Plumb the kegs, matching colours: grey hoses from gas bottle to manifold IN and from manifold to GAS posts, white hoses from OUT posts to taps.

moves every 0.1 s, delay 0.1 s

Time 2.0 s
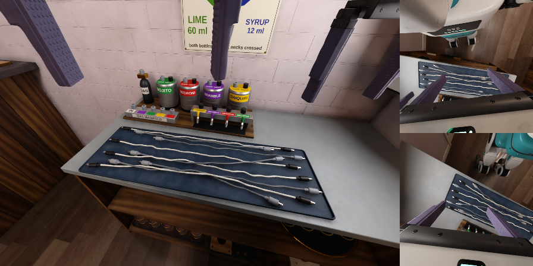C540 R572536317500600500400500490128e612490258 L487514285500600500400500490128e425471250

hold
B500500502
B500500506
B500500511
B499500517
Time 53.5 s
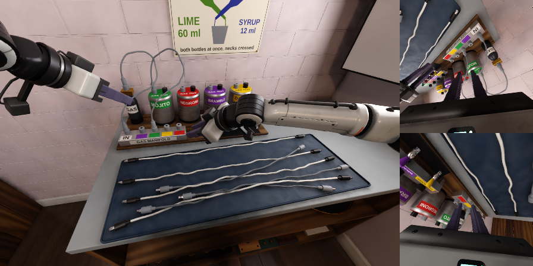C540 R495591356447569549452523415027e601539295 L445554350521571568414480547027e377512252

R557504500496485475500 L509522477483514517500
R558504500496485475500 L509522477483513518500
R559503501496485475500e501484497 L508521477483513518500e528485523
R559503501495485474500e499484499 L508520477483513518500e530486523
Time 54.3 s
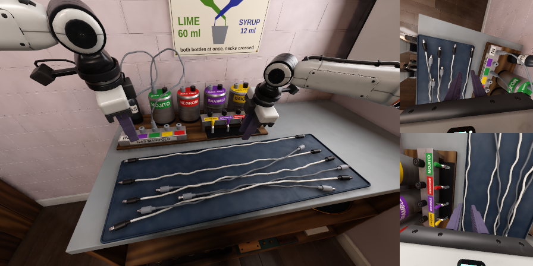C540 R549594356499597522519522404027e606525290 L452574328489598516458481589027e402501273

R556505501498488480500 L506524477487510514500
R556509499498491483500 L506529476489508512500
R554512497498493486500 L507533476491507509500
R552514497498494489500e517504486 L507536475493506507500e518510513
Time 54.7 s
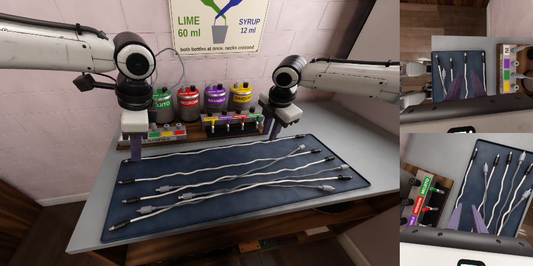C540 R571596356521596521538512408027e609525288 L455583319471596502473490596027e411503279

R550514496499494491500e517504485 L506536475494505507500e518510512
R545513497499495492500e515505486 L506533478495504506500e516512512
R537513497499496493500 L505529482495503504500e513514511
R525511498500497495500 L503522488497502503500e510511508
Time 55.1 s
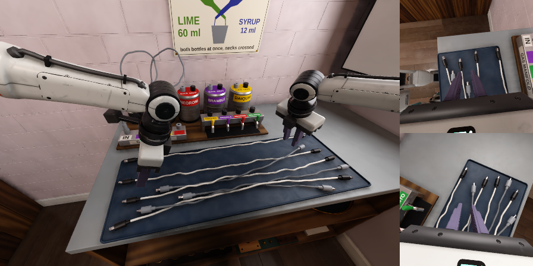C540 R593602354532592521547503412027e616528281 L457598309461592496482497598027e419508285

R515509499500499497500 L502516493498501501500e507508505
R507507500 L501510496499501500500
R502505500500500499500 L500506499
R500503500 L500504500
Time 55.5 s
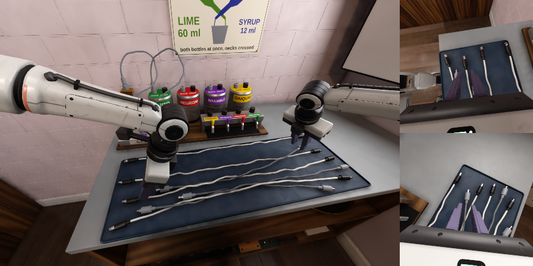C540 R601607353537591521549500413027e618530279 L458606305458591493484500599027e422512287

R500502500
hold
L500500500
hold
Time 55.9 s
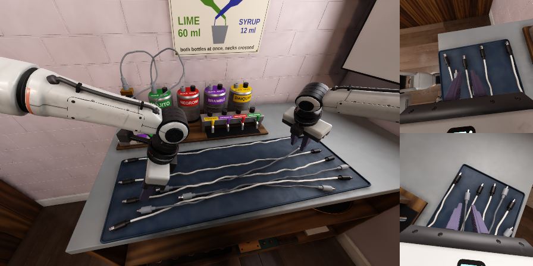C540 R601607353537590521549500413027e618530279 L458607305458591494484500599027e422513288

hold
hold
hold
L500499500
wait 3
L492500499500499500500
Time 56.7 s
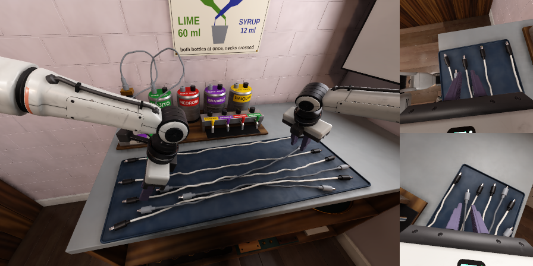C540 R601607353537590521549500413027e618530279 L458607305458591494484500599027e422513288

L484501497
R499500500 L479504495500498500500
L479507495
L484508497499499500500
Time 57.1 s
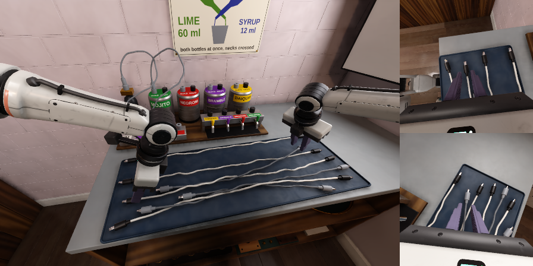C540 R601607353537590521549500413027e618530279 L451608303459591493482500598027e417513286

L490509498
L495511499
L499513500
L500511501
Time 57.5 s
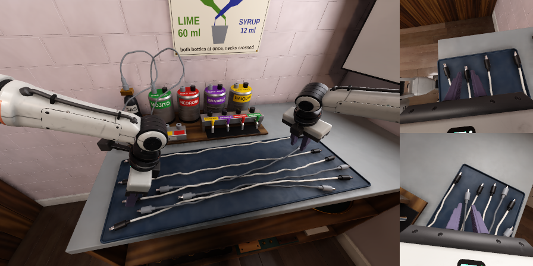C540 R601607353537590521549500413027e618530279 L447613302459591492482501598027e414516286

L500508500
L500504500
hold
L501500500
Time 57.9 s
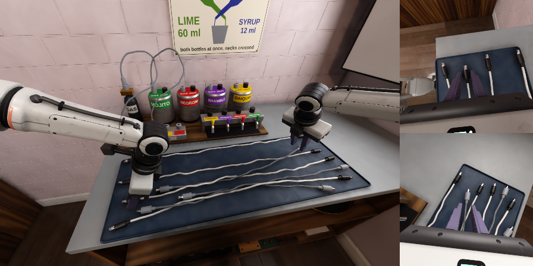C540 R601607353537590521549500413027e618530279 L447616303459591492482501598027e414517286

L501500500500500500473
L500500500
hold
hold
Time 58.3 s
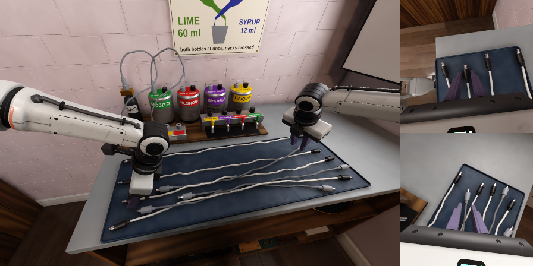C540 R601607353537590521549500413027e618530279 L447616303459591492482501598023e414517287

hold
hold
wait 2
L501493500e503494499
L501485501e502489497
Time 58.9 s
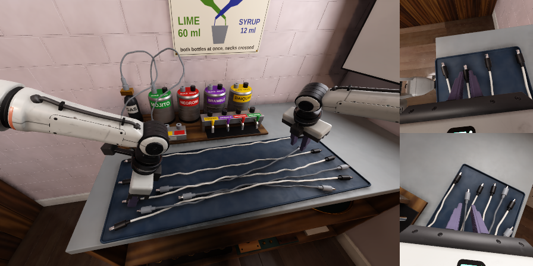C540 R601607353537590521549500413027e618530279 L447615302459591492481501598016e414516286

L502474505500501500500
L504465510500502500500
L505462519500505500500
L505466529500508501500
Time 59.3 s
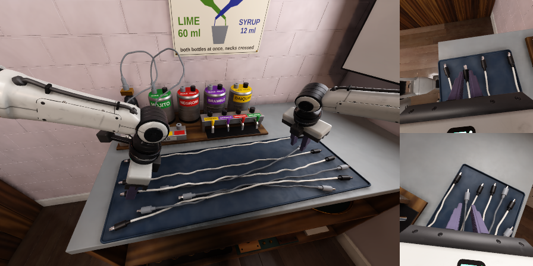C540 R601607353537590521549500413027e618530279 L449603306459591493484500599016e414510284

L503477539500511501500e511493501
L500489544501512500500e512500504
L498506539501510500500e508508506
L495521530501508500500e506515508
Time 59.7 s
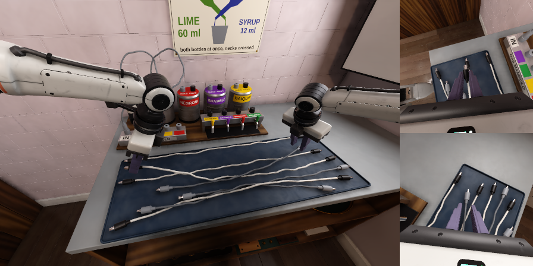C540 R601607353537590521549500413027e618530279 L450594321458591498498501600016e418508285

L494532520501505500500e503518508
L493536511
L495532506501501500500
L497525503
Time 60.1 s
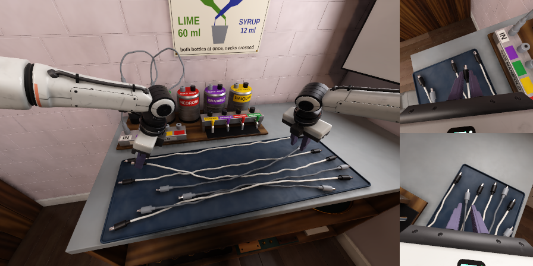C540 R601607353537590521549500413027e618530279 L447606330457590502505500600016e420516288

L499516501
L499510500500500500500
L500507500
L500504500
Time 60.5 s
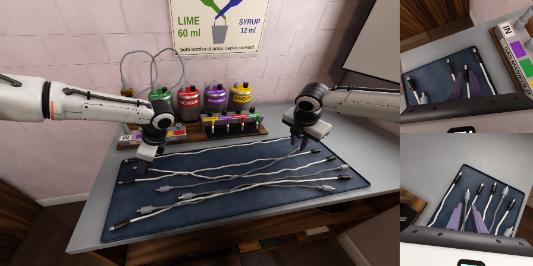C540 R601607353537590521549500413027e618530279 L447615331457590502506500600016e420521290

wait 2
L500500500
hold
L500500500500500500510
L500500500500500500506
hold
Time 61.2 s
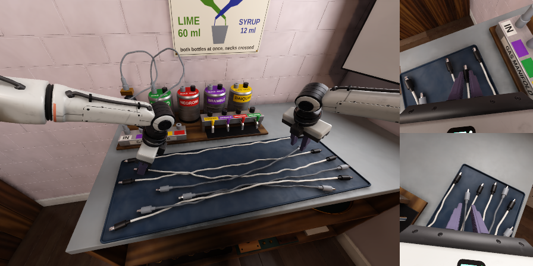C540 R601607353537590521549500413027e618530279 L447615331457590503506500600016e420522290

hold
L500499500
L501494500
L503487499500500500503
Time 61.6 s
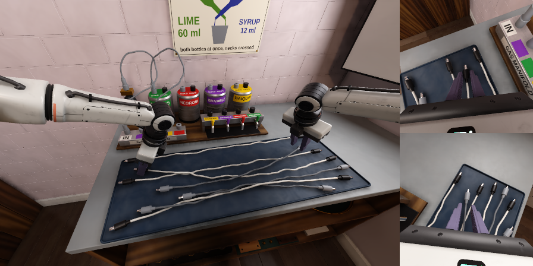C540 R601607353537590521549500413027e618530279 L447615331457590503506500600022e420522290

L512479494500498500500e506487498
L523475489500495500500e514485499
L539478482500492500500e525488502
L551486476499490500500e534496505
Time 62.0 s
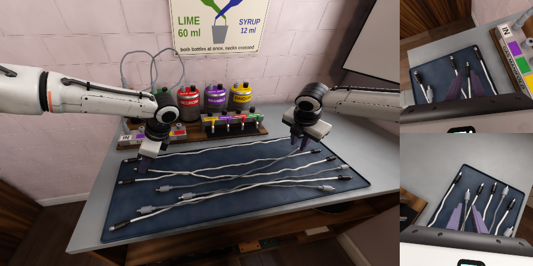C540 R601607353537590521549500413027e618530279 L452607329458591501503500600025e423517289

L556495474500489500500e540502506
L553502474500489500500e540506505
L541504480500491500500e532507503
L527505487500494500500e521506501
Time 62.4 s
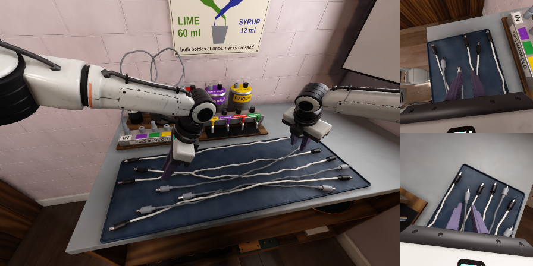C540 R601607353537590521549500413027e618530279 L475604317458590495487500599025e439517291

L513506494
L504506498
L500505500500500499500
L499503500
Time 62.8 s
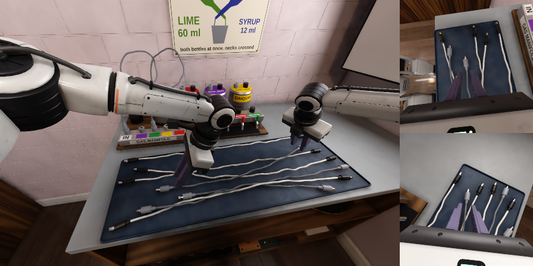C540 R601607353537590521549500413027e618530279 L482606314458590492481499598025e446519292

hold
hold
hold
R507501504500500500497 L492501499
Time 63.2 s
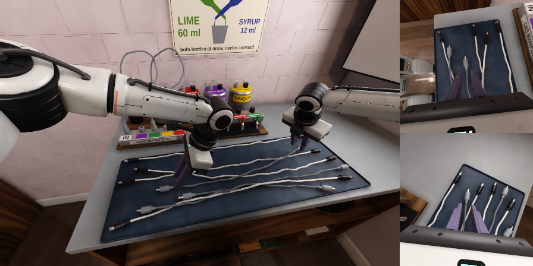C540 R601607353537590521549500413027e618530279 L482607314458591492481500598025e445519292

R514501508 L484502498
R517503511 L479504497499500500500
R517505511500501500500 L478507497
R513507509 L483508497
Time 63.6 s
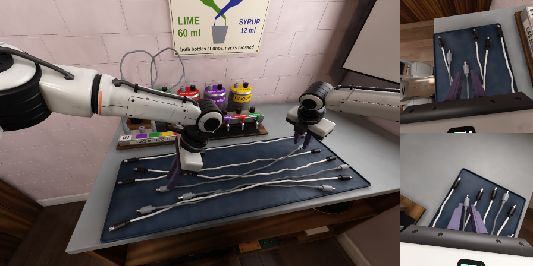C540 R608609357537591520549500413024e618531279 L474609313459591492481500598025e437519292

R508508506 L490509498500501500500e494500500
R504511502 L496511499
R501513500 L499512500
R500512500 L500511500
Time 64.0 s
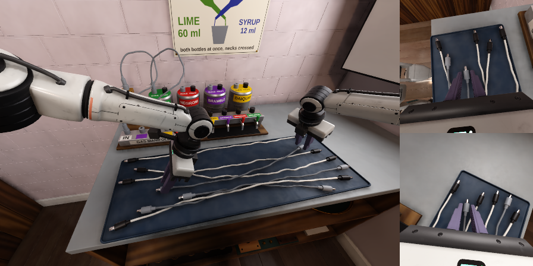C540 R610613359537591520549500413024e618532280 L471613312458591492482500598025e436520292

R500508500 L500509500
R500504500
hold
hold
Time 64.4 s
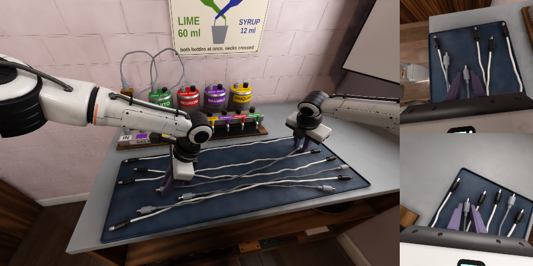C540 R610616359537591521549500413024e618534281 L471616312458591492482500598025e436522292

R500500500500500500476 L500500500500500500475
hold
hold
hold
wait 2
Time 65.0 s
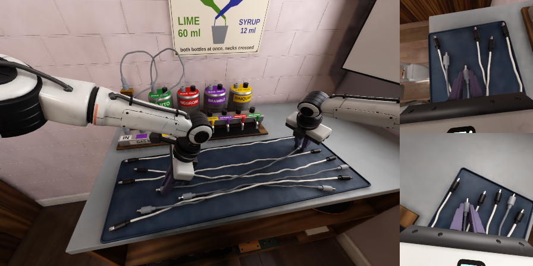C540 R610616359537591521549500413016e618534281 L471616312458591492482500598016e436522292

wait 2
R499495500 L501495501
R497489499500500501500 L503488502500499500500
R491481498500503503500 L504479505501498498500
R485475497499506505500 L504470508502496496500
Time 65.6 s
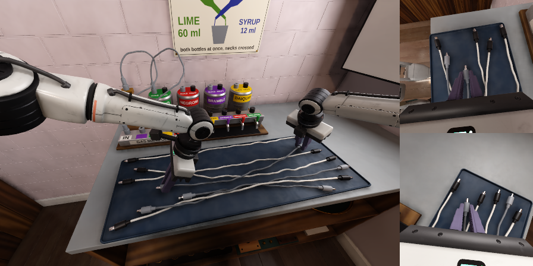C540 R609613358536591520548500412016e618533280 L472612313459591492481500598016e436521292

R476470497498510507500e492486506 L503460513504492493500e486478492
R468466497498515510500e489484508 L502455518505489490500e482474489
R462465496498519513500e488487509 L501452521506486488500
R459467496498521515500e488490509 L500450524507485487500
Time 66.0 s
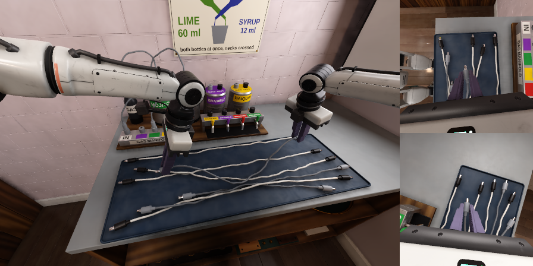C540 R595597357525596512527505404016e614527283 L473592320474596494465497594016e428510288

R458467497498521516500e488489508 L499450525507484487500
R458466497498521516500e489488506 L499450525507484486500
R457466497498522516500 L499450526508485486500
R456468497499522516500 L500452527509485487500
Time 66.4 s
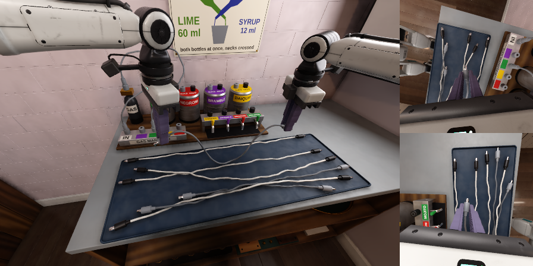C540 R579584356506600505497505400016e610523286 L473572330493600499446497584016e421504283

R453473497501520516500 L500458529510485487500
R449478496504519517500 L500464531511485487500
R444484494507519517500e508496492 L499472532513486488500
R441489493509519517500 L499478534515487489500e487494491
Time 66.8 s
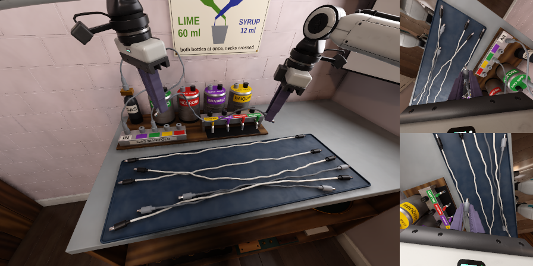C540 R554572354482597513463505407016e609520285 L473553345513598518426497567016e414500279

R438492492510518517500 L500482536517487490500
R437493492511518517500 L500485537517487490500
R437494492512518516500 L499485536517487490500
R437494493512518516500 L498485536518487490500
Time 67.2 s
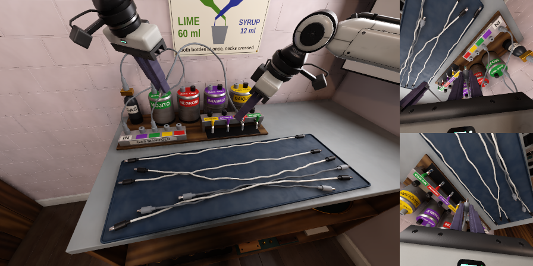C540 R530569351468589533440507421016e611520284 L473547359520589541415495552016e410500276

R439495494512517517500e485494510 L498485536518487490500e493498495
R441497496512517516500 L499487537517488490500e498498497
R448502503513515515500 L501491539517489491500
R455510513513512514500 L502497541517491493500
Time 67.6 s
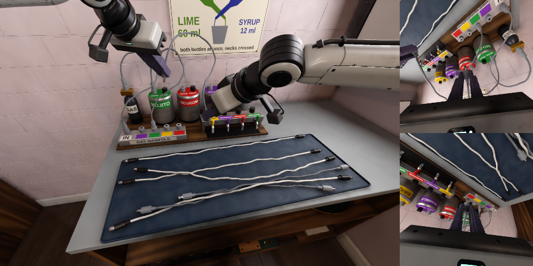C540 R503567349461572558420505440016e604518289 L472541375522571566406498534016e407499275

R463521526513509513500 L506506545516493494500
R471528535513507511500 L509512547516495495500e517514517
R477531539512505508500 L510515547514497496500e521517519
R481530539511504506500 L510515546512498497500e525522521
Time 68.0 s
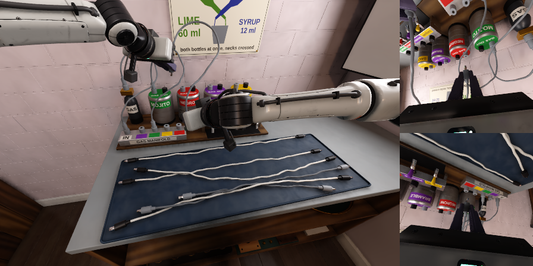C540 R488577361458552574413500451016e591528299 L475543395521552583403500524016e412504280

R484526536508503505500 L509514545509498498500e529526521
R487522532505502503500 L508514542506498499500e532528519
R490516527503501501500 L507515533e530527516
R493512523 L505519525e527524512
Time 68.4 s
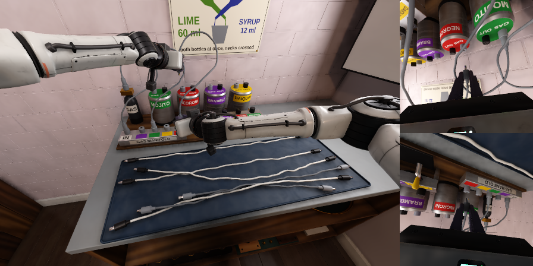C540 R479588376457541581412500453016e579543304 L480550414520542589402500522016e427517290

R495510519 L503522516501500500500
R495508515 L502524508
R496506510 L500521503
R498505507 L500516501
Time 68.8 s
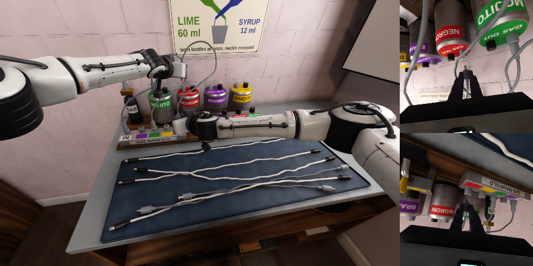C540 R477591382457541581412500453016e575545305 L481559419521541589403500522016e432523292

R499504504 L500511500
R499503501 L500506500
R500502500
L500501500
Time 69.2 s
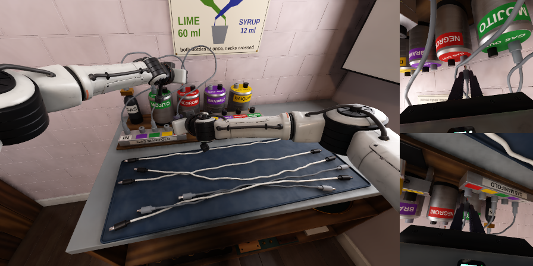C540 R476593384458541581411500454016e574546305 L481563419520541589403500522016e432526293

hold
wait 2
R500501501 L500501500
R500502501500501500500 L500503501
R500502500 L501504501
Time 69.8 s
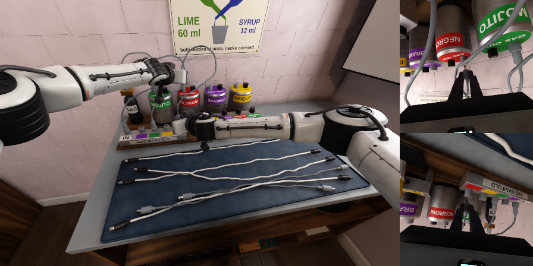C540 R477593384458541581411500454016e573547305 L481564419520541589403500522016e433527293

R500503500 L500504500
R500504500 L500504500500500501500
R500506500499500499500 L500506500499500501500
R500508500 L500509499
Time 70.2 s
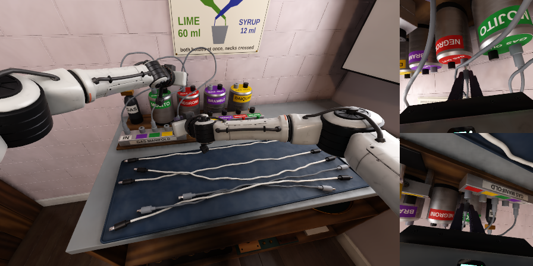C540 R477595384458541581411500454016e573548305 L481565420520541589403499522016e433527293

R501511500498500499500 L500512500498500500500
L500512500
R501510500
hold
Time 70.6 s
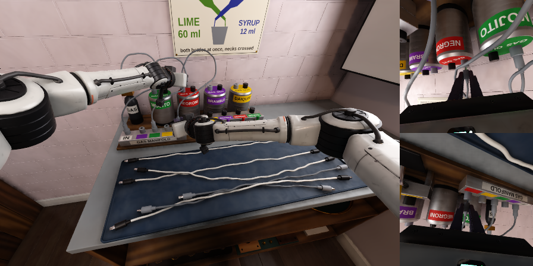C540 R476596384458541581411500454016e573549305 L481566420520541589403500522016e433529294

L500511500
L500512500
R501510500 L501517499497500500500
R501510500 L501523499495500501500
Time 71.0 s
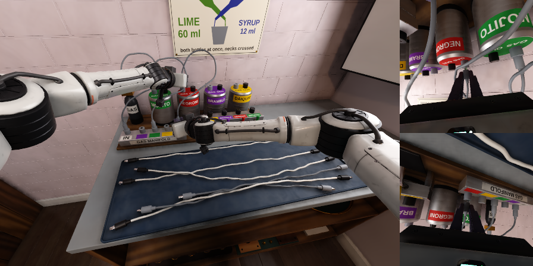C540 R476596384458541581411500454016e573549305 L481567420520541589403500522016e433529294

L501527498
L501531498494500501500
L501536498493500501500
R501510500 L501540497492499501500
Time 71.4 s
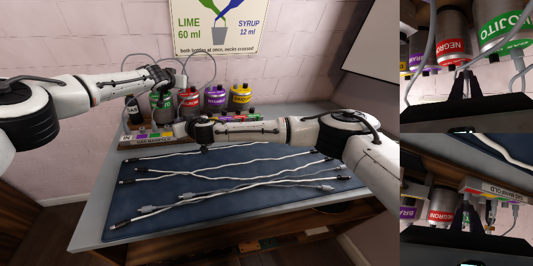C540 R476596385458541581411500454016e573550306 L481568421521541589403500523016e434530295

R501515500497500499500 L501539497492499502500
R502520499495500498500e497498501 L501534497492500502500
R502524498 L501525498494500502500e503501500
R502527498494500497500 L501515499497500501500
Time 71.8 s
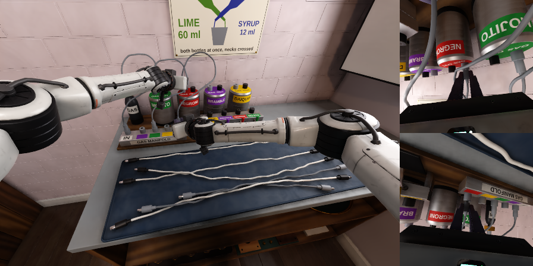C540 R476597385458541581411500454016e572549306 L481569421520541589402500522016e434531295

R503531497493500497500 L501507500498500501500
R503534497492500497500 L501502500499500501500
R503535497 L501500500500500501500
R503531497
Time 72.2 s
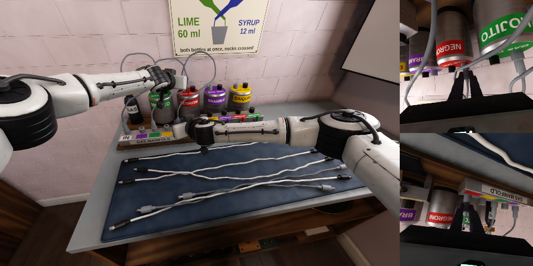C540 R476598384458541581411500454016e572550305 L481568420520541589402500522016e433529294

R503521498495501497500
R502512499498501498500
R501505500499501499500 L500499501
R500499501501500500500 L500497501500500500500
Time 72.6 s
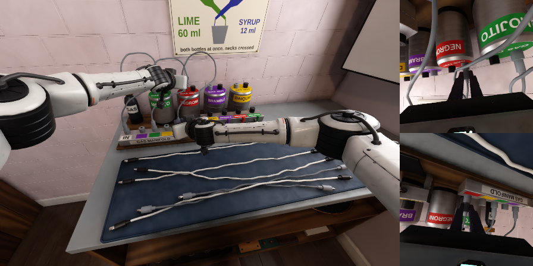C540 R476598384458542581411500454016e573550305 L481568419520541589402500522016e433528294

R500497501
hold
hold
R500497501501500501511 L500497501501500500511
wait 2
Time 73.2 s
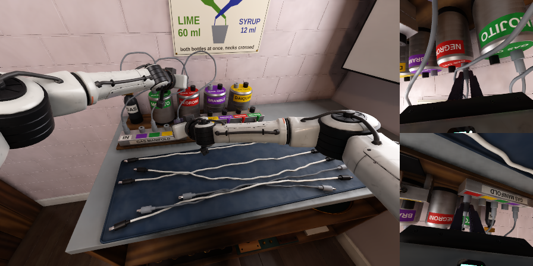C540 R476598384458542581411500454016e573550304 L481568419520541589402500522020e433528293

hold
hold
L500502500
hold
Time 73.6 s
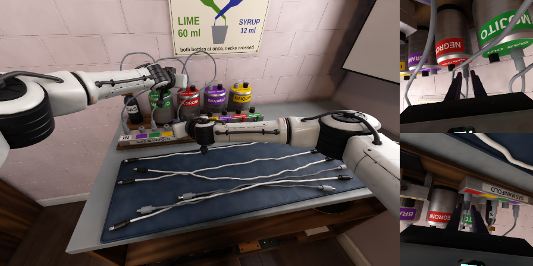C540 R476597384458541581411500454027e573550305 L481567420520541589402500522027e433528293

hold
hold
hold
R502499498e500495501 L498497494
R503498495 L497494486
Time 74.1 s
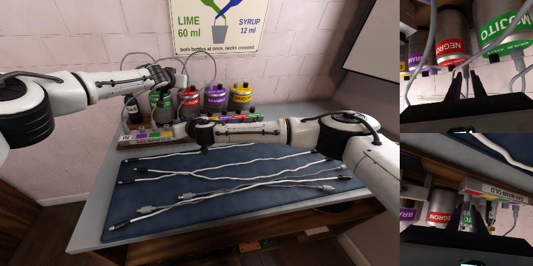C540 R476597384458541581411500454027e573550304 L481567419520541589402499522027e433528293

R505495490 L494489475
R507493486 L493485465
R509491483 L491480456e458474481
R510491480 L490478450e459473477
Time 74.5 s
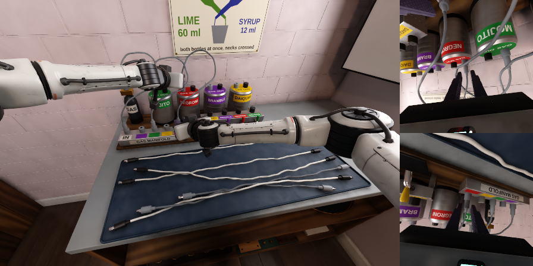C540 R480594378458540581411500454027e578547304 L477560404520540589402499522027e417518288

R512490479500500499500 L489477447499501500500e461475474
R514491478499500498497 L490479447498501501497e466476472
R520493474497498496500 L493483446496503504500e473474471
R527495469495496493500 L496488445493505507500e479473471
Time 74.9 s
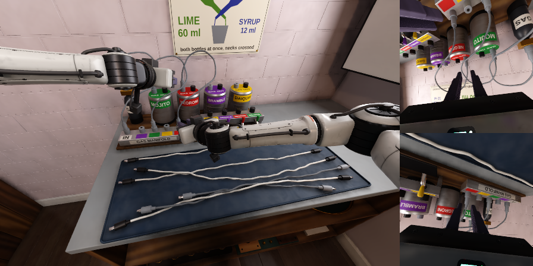C540 R485590369458542581411501454027e584545302 L473552384520541589403499523027e404510279

R536498466492494489500 L499495445490508510500e486471471
R543501464489492485500 L502503448487510514500e494472474
R547503467487490482500 L503510453484512517500
R548505471486490480500 L504516458482513518500
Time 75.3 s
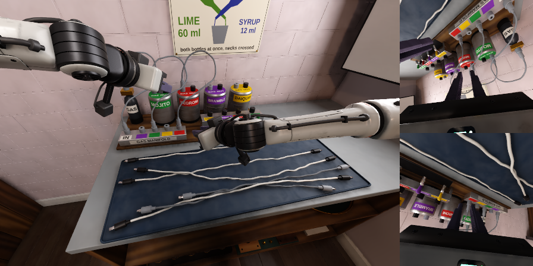C540 R504589353461562568419512442024e602529293 L473551359522561576409485539024e397496265

R548505476485489479500 L503520463481514519500
R548506480485489479500 L502523467481515519500
R548505482485489479500e510478484 L502524468481516519500
R548505482484488478500e505482489 L501524469481515519500
